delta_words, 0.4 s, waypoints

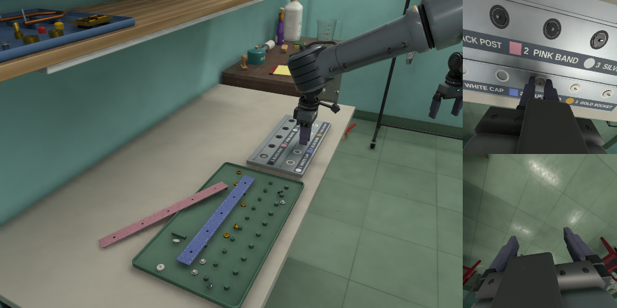R 840 581 1253, 0 100 0, 97 0 23, 94. L 258 599 1080, 0 100 0, 44 0 90, 21. Base. Camera 627, 0 52 85, 100 1 0

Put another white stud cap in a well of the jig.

L left 14 up 20 near 17 cw 3 B500500500
